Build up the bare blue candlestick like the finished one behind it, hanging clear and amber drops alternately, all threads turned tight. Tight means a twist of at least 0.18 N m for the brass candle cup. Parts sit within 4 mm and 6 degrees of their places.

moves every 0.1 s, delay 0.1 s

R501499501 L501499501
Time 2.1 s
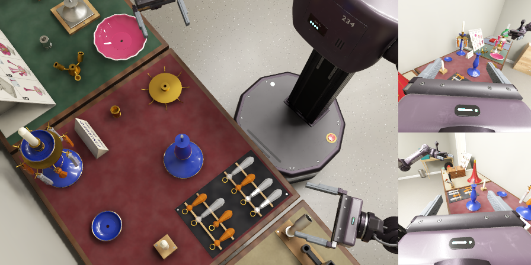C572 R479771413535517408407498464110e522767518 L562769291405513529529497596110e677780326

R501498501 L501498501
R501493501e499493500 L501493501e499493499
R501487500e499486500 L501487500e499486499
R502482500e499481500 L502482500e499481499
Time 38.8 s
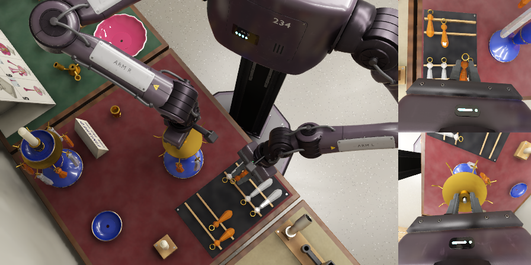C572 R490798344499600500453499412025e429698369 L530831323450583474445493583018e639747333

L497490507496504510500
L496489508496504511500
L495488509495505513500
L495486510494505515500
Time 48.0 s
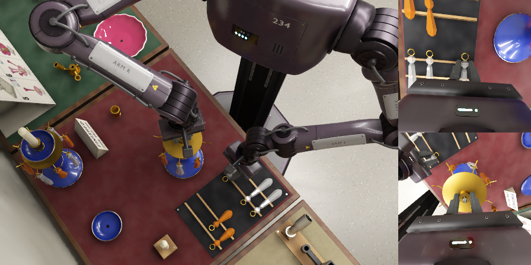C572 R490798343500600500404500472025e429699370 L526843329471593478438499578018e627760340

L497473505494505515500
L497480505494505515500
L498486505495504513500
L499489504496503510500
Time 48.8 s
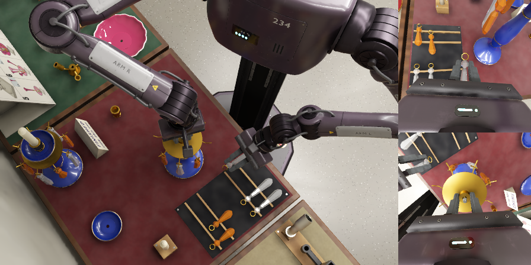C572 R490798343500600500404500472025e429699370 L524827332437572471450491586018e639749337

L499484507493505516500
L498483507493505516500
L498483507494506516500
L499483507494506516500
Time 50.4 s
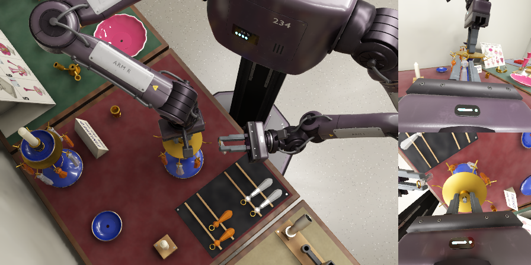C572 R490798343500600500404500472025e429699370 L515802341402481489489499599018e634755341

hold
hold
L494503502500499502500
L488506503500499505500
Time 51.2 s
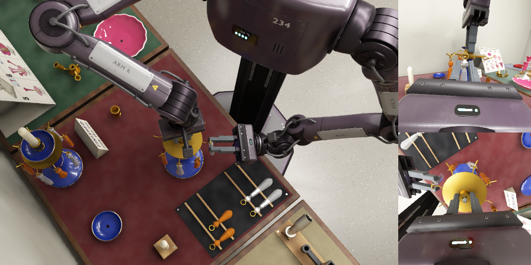C572 R490798343500600500404500472025e429699370 L508805341404472490490500599018e626762345

L497505501
L499501501500500501500
hold
hold
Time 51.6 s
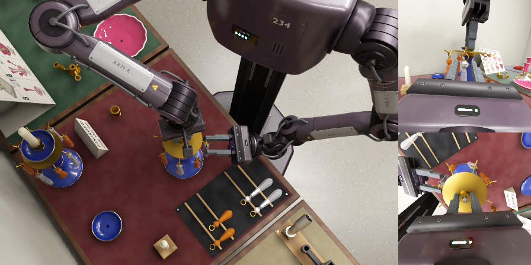C572 R490798343500600500404500472025e429699370 L506807342405469490490500599036e622765347

hold
hold
hold
hold
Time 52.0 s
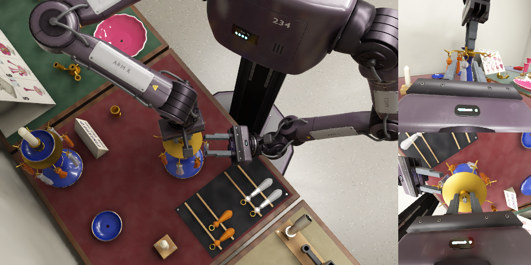C572 R490798343500600500404500472025e429699370 L506807342405469490490500599037e622765347

L503500501500500499500
L514505500502498495500
L524510499504496490500
L523513495506496486500
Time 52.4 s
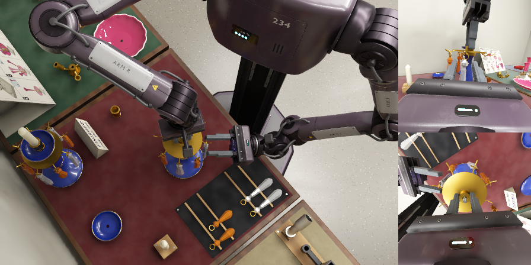C572 R490798343500600500404500472025e429699370 L508808341405472489489499599037e624764347

R501499501500501500500 L516512488506495485500
R501499501500506500500 L508511482506495484500
R501499501499511500500 L502510479507495484500
R501499501499512500500 L499509477507494484500
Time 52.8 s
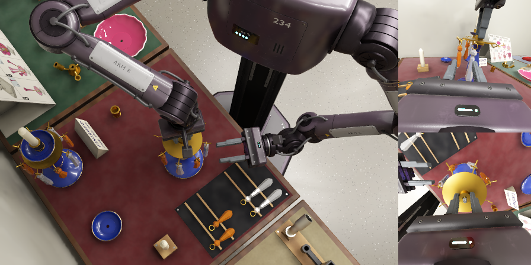C572 R490798343499600500403499476025e429699370 L515813336402496480480493598037e634757344

R501499502500512500500 L498509476507494483500
R501499502500513500500 L498509476507495483500
R501499501500513500500 L499509476507495484500
R501499501500513500500 L499509477507495484500
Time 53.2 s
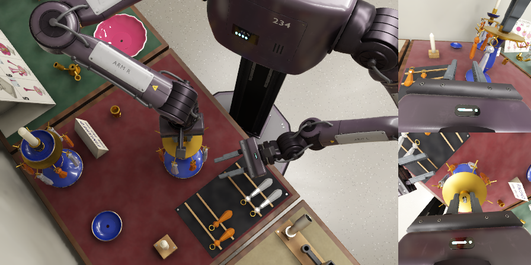C572 R490798343499600500400499494025e428700370 L514818325406523473470489595037e637752338

R501499501499513500500 L499508477506494484500
R501499501499513500500 L500508477506494483500
R501499502500512500500 L500509477507495483500
R501499502500512500500 L500509477507495484500
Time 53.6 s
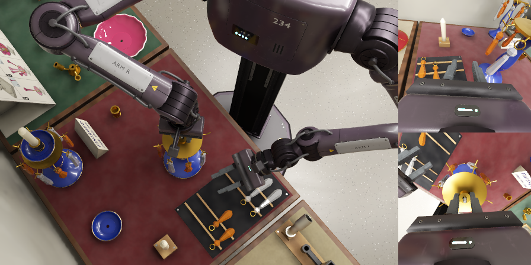C572 R490798343499600500401499514025e428702371 L514822315418548469459488590037e636750333

R501499502500513499500e500498501 L500508478507495484500
R501499502499513500500e501493498 L501508479507495483500
R501499502499513500500e504489496 L501507478507495483500
R501499501500513500500 L501507478507494483500
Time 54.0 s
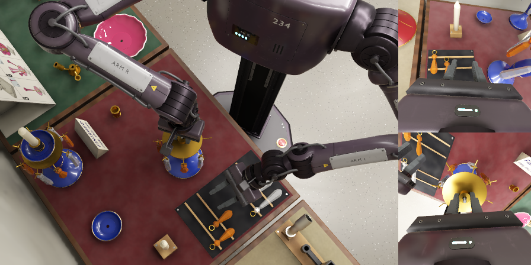C572 R490798343499600500406500533025e428701371 L514826304435570470450490586037e632750327

R501499501500511500500 L501508478507494483500
R501499501500507500500 L502510480507495484500
L502512483507495484500e466514492
L503517490506496485500e467515496
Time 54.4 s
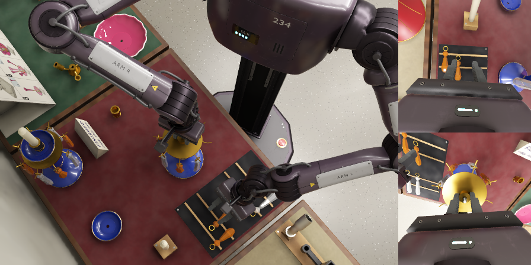C572 R490798343499600500412500548025e429699370 L514830294457586473440495580037e621752322

L503519497505497488500
L502512500
hold
L502500502500500499500
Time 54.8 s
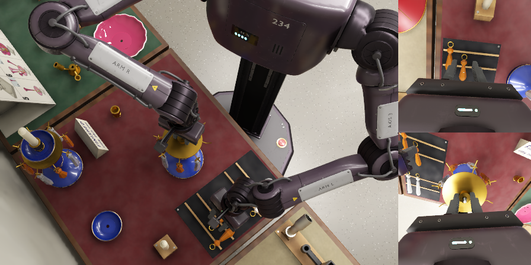C572 R490798343500600500412500548025e429700370 L515837291473594478436500577037e610757321

hold
hold
L501514501
L501527501
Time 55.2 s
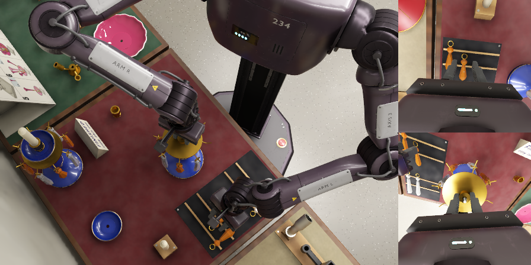C572 R490798343499600500412500548025e429700370 L515837291474594478436500577037e610757321

L501527502500500501500
L501519501
L502511501
L501503501
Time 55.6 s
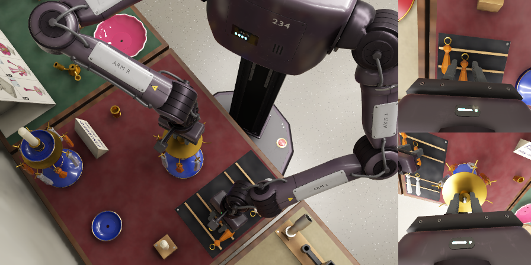C572 R490798343499600500412499548025e429700370 L515848291474594478436500577037e608758322

hold
L501499501500500500464
L501499501
hold
hold
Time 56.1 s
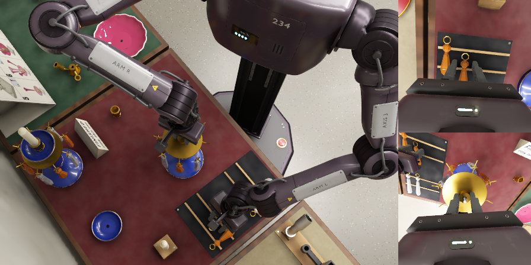C572 R490798343499600500412499548025e429700370 L515849291474594478436500577036e608758322

hold
hold
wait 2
L500482502499500501500
L501466505498501503500
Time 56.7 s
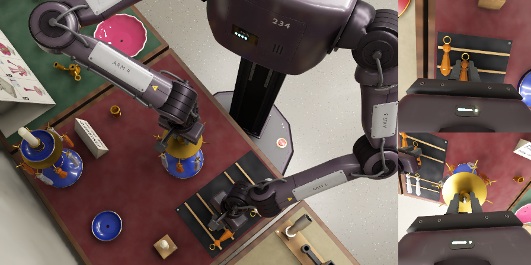C572 R490798343499600500412499548025e429700370 L515849291474594478436500577018e608758322

L502463512497503507500
L502467520495506512500
L502473524494507515500
L502480525493507516500
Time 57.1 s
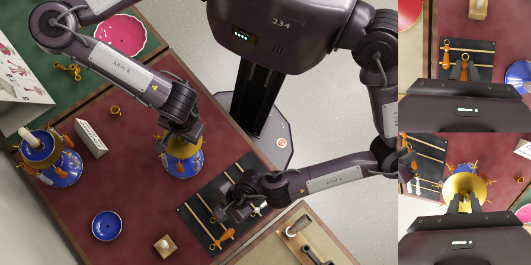C572 R490798343499600500412500548025e429700370 L516834296463589475440497580018e619754322

L502483525493507517500
L502483525493507517500
L503483525493507516500
L503483525493507516500
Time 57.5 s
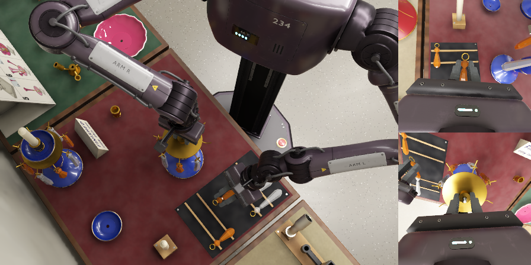C572 R490798343499600500412499548025e429700370 L517826307440575472450492586018e632748325

L503483525493507516500
L503483526493507516500
L504483526493507516500
L504482525494507516500
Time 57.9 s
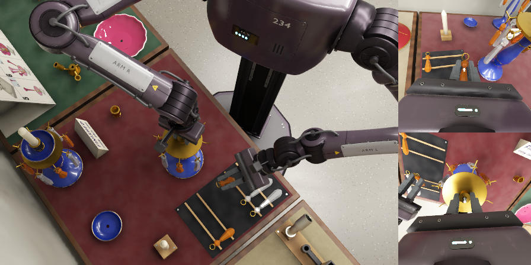C572 R490798343499600500412499548025e429700370 L518818318421555473462491592018e640744330

L504482526494507516500
L503483526493507516500
L504483527493507516500
L504482526493507516500
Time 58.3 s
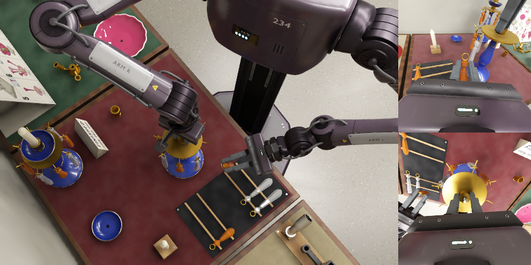C572 R490798343499600500412499548025e429700370 L519811329408532478474492596018e643743334

L501483525494507516500
L495484522494506515500
L484488514494505513500
L478493507496505510500
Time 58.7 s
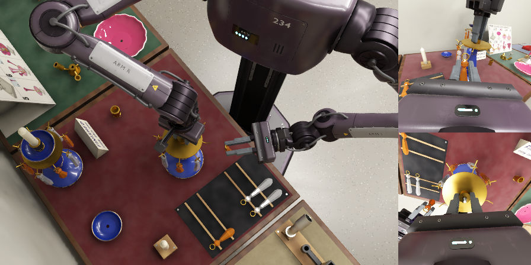C572 R490798343499600500412499548025e429700370 L519803339401507485485497599018e643746337

L484496502498503505500
L495499501
L500500501500500500500
hold
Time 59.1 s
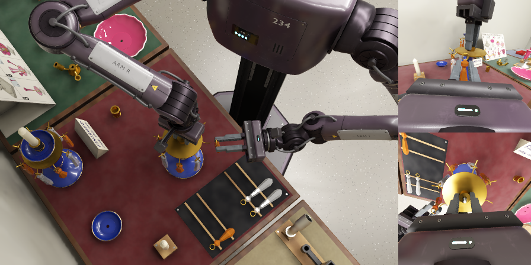C572 R490798343499600500412500548025e429700370 L513802340401498490490500599018e638750337

L500500501
L495503501499500502500
L489507502499500505500
L487507503500500506500
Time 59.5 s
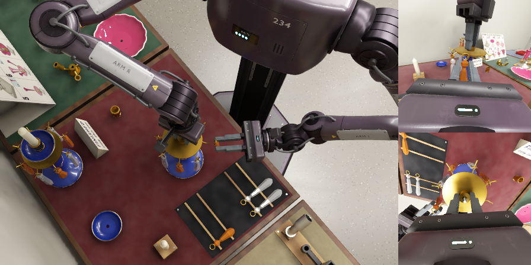C572 R490798343499600500412499548025e429700370 L512803341401497490490500599018e637752337

L488507503500500505500
L491507502499500504500
L494506502499500504519
L497504502
